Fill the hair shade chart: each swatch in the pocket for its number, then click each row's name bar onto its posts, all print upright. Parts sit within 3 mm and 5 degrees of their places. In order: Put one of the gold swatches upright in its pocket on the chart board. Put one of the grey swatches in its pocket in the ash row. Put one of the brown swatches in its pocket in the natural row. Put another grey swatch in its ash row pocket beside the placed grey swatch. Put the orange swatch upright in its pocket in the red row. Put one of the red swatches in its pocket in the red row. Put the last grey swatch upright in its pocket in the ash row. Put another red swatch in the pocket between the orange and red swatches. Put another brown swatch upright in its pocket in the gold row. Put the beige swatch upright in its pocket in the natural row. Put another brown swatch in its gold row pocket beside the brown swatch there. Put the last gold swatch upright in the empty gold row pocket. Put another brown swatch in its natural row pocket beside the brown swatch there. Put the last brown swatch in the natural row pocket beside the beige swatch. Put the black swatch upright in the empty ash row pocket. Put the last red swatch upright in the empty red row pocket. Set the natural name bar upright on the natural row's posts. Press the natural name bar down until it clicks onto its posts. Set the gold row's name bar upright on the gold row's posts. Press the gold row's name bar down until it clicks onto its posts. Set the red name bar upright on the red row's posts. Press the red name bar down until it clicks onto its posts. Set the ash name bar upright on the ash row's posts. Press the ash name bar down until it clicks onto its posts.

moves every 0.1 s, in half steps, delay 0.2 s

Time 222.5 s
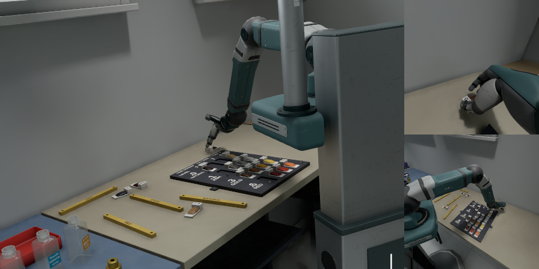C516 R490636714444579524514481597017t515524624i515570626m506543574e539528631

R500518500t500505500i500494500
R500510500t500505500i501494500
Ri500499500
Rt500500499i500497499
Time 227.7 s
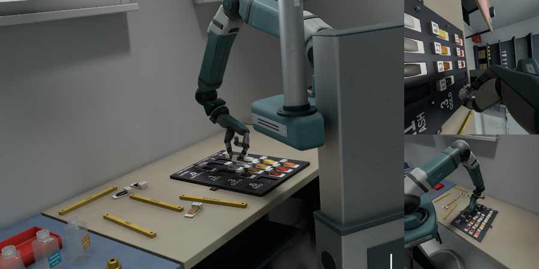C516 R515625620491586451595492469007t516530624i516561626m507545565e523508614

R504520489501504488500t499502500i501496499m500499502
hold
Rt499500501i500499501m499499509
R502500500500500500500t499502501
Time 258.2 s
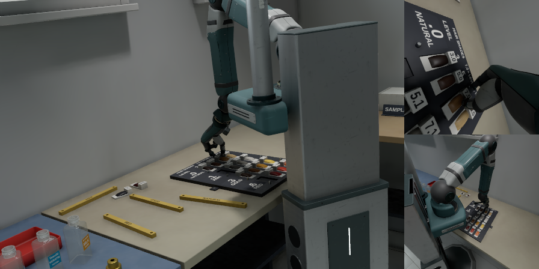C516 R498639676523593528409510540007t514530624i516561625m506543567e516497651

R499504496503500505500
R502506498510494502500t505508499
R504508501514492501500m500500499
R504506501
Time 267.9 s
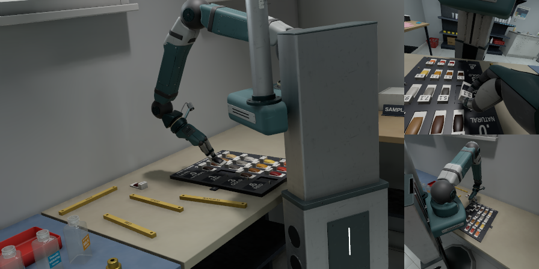C516 R496631644545589512549487414006t516531624i516562625m507544565e493513636

R508520500488496499500
R502510500496498499500
hold
hold
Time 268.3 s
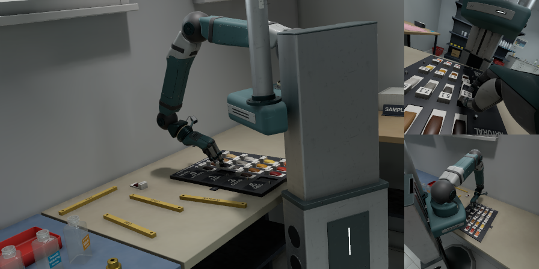C516 R498635644545589503553476419006t516531624i516562625m507544565e493520638

hold
hold
R502510500491494504500
R503518503482490506500
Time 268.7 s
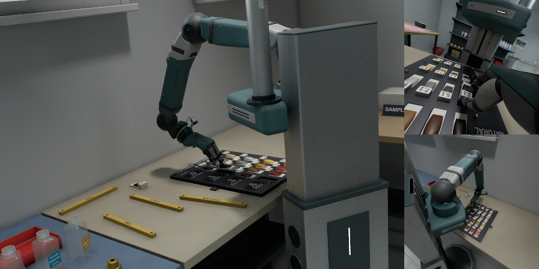C516 R498635643545589503553476419006t516531624i516562625m507544565e493520638

R502516502
R500512500502500502500
R498508500505502503500
R497502503505500505500
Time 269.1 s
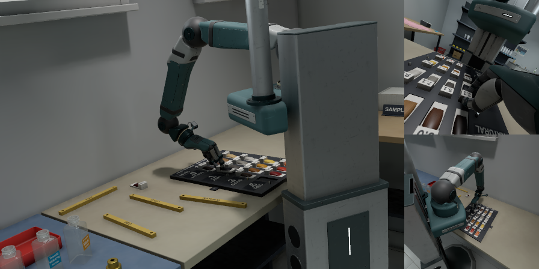C516 R498639644542591499558472423006t516532624i516562625m507544565e492523639

R500500502508500510500
R503500497512500513500
R500500492511502506500
R494500489507502495500
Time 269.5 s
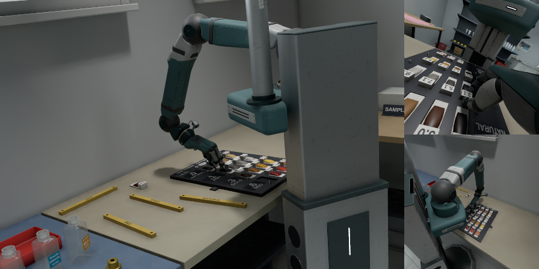C516 R498639643536593505559482421006t516532624i516562625m507544565e493519639

R495502493501500494500
R500504500494498499500
R505504505491496502500
R509504508491496504500t498504499m500501499
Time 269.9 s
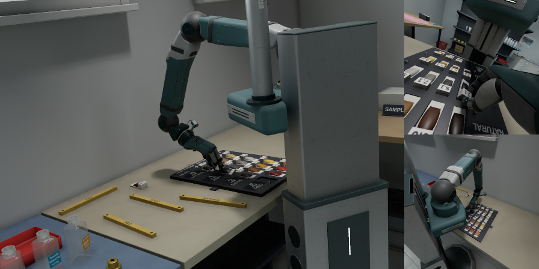C516 R497640642538592505559480422006t516532624i516562625m507544565e492519637

R507504508493498505500
R503504503
R502506500500500500500
hold
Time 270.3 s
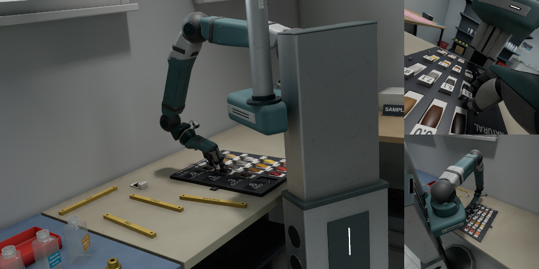C516 R498640643536593502560479423006t515533623i515563625m507545564e493519639

R500500500
hold
hold
hold
R500500500
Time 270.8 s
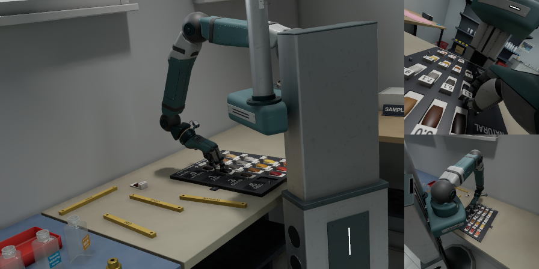C516 R498639643536593502560479423006t514532623i516563625m507545564e493519639

Rt501503500
hold
hold
Rt501504499i501494498
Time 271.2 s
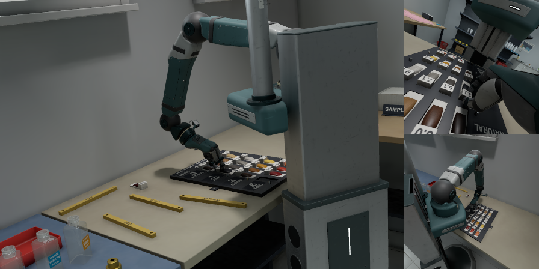C516 R498639643536593502560479423006t515532624i516563625m507545564e493519639

R502502500t500502499i500497499
R502506500t500499500i500501500
Rt500497500i500503500
hold
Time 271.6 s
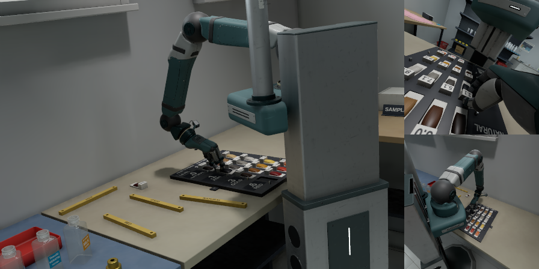C516 R498640643536593502560479423006t515532624i515563625m507545564e493519639

R502504498
hold
R500500498t500497501
R500492500t500496501
R502482500
